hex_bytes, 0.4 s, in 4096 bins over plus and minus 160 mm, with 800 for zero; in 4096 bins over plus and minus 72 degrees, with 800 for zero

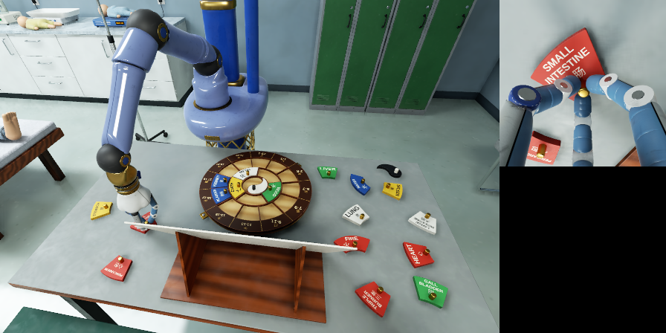R -338 631 487, 1 100 1, 95 -1 -30, 8, tips 0 -11 147, 11 6 148, -11 6 148. Base. Camera 659, -2 65 76, 100 3 0

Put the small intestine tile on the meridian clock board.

86088B667801800789FFF80084A7D87BC7D17CB8517D07CC800800800
